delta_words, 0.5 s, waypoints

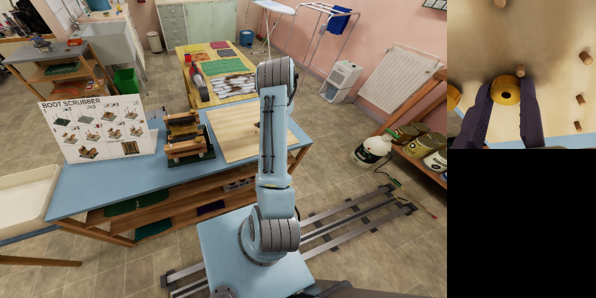R 277 640 610, 0 100 0, -32 0 95, 29. Base. Head -19 52. Camera 665, 0 78 62, 100 0 0

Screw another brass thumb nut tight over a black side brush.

R left 13 up 42 near 5 ccw 4 close 28 B500500500
